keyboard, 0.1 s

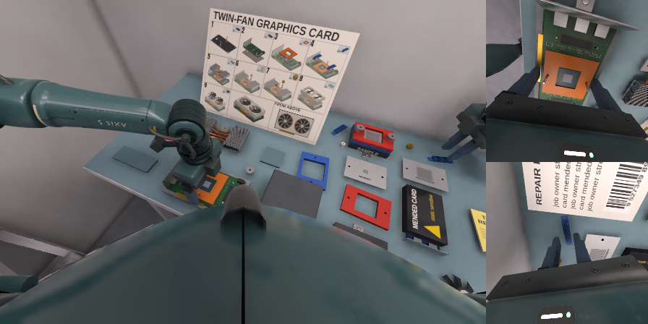R 583 431 347, 1 100 0, -9 0 -100, 26. L -95 446 253, 0 100 0, 41 0 91, 97. Base. Head 0 54. Camera 475, 0 81 58, 100 0 0

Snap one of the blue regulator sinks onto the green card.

R> f4 s1 e1
